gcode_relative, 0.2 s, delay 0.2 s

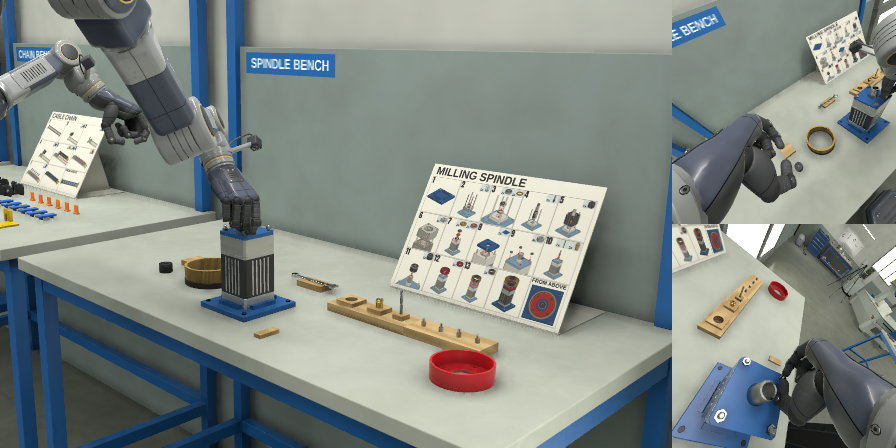R 477 -29 1011, 1 0 -100, -12 -99 0, 0, tips 18 36 105, 18 57 108, 7 44 63, -10 42 57, -22 41 52. L 462 353 1152, -8 -33 -94, -97 25 -1, 8, tips 18 -30 106, 18 -64 108, 6 -43 74, -10 -40 66, -21 -39 59. Base. Camera -478 -1222 1382, 70 68 -22, 70 -71 1

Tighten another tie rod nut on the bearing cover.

T1 G91 G1 X-0.2 Y0.3 Z-0.1 A0.0 B-0.1 C7.4 S5.8
T1 M100 (thumb) 0.7 -1.9 -1.0
T1 M100 (index) 0.0 1.4 0.0
T2 G91 G1 X0.0 Y0.0 Z0.0 A0.0 B0.0 C0.0 S8.6
